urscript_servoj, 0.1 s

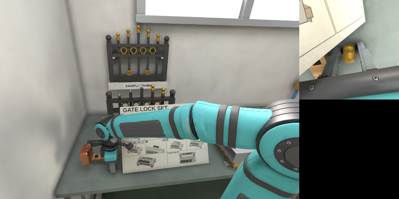R joints -30 -11 127 0 65 -40, 447 219 13, 0 0 -100, -94 34 0, 34. Base. Camera -70 323 615, 78 -44 -44, -47 -88 3
servoj([-0.5183, -0.1970, 2.2113, -0.0028, 1.1291, -0.7061])
rq_move(177)
set_base([0.000, 0.000, 0.0000])

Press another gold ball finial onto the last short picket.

servoj([-0.5173, -0.1973, 2.2120, -0.0028, 1.1299, -0.7072])
rq_move(255)
set_base([0.000, 0.000, 0.0001])
